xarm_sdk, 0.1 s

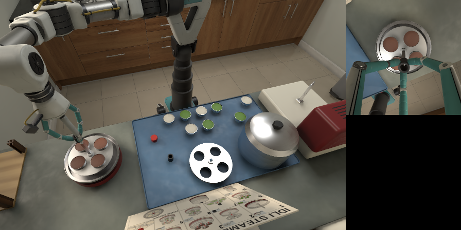R 503 -611 205, -1 0 -100, -87 -49 1, 18, tips 0 -14 199, 14 9 199, -14 8 199. Base. Camera 922 -424 734, -58 21 -79, 36 93 -1
arm.set_servo_cartesian([503.5, -611.0, 205.1, 179.7, 0.2, -60.8])
arm.set_gripper_position(88)
arm.move_thumb(0.0, -13.8, 199.2)
arm.move_index(13.6, 8.6, 199.0)
arm.move_middle(-14.3, 8.3, 199.5)
base.move(0.0, 0.0, 0.0)

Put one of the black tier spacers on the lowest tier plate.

arm.set_servo_cartesian([503.4, -610.9, 198.9, 179.8, 0.1, -60.8])
arm.set_gripper_position(16)
arm.move_thumb(0.0, -6.9, 197.3)
arm.move_index(3.8, 4.1, 196.0)
arm.move_middle(-2.7, 1.9, 195.5)
base.move(0.0, 0.1, 0.0)
